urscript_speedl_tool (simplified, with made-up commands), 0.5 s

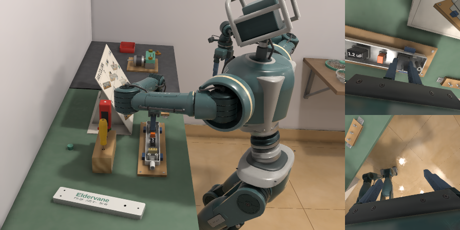R 286 657 1654, -1 100 0, 54 0 84, 110. L -23 812 1354, 0 100 0, -5 0 100, 27. Base. Camera 862, 4 49 87, 100 -8 0

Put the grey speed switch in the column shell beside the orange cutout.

right: speedl(in_tool([0.000, 0.000, 0.000, 0.00, 0.00, 0.00]), a=5)
right: rq_move(0)
left: speedl(in_tool([0.000, 0.000, 0.012, 0.00, 0.00, 0.00]), a=5)
left: rq_move(214)
set_base([0.000, 0.000, 0.000])
